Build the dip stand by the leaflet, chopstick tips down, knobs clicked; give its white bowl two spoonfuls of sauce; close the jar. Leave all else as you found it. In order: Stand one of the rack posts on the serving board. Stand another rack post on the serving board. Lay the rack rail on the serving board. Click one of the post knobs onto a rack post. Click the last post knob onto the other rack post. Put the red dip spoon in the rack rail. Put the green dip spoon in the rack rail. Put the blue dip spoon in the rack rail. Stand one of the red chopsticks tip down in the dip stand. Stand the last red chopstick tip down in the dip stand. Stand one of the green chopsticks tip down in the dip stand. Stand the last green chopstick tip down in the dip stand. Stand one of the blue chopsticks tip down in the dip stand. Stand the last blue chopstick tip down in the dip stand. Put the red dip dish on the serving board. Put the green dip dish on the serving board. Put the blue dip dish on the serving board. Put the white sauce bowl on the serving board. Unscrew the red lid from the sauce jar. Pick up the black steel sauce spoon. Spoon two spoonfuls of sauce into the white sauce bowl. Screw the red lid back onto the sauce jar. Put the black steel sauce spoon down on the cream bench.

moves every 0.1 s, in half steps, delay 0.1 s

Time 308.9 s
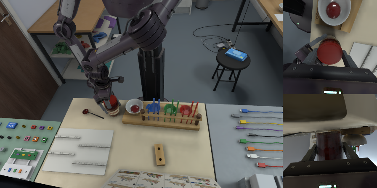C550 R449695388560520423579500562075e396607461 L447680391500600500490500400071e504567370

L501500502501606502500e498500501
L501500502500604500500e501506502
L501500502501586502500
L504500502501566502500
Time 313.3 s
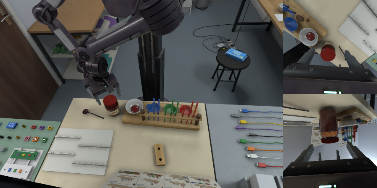C550 R437676404560520423579500561100e376589470 L453658378500600501412500453090e514550361

done
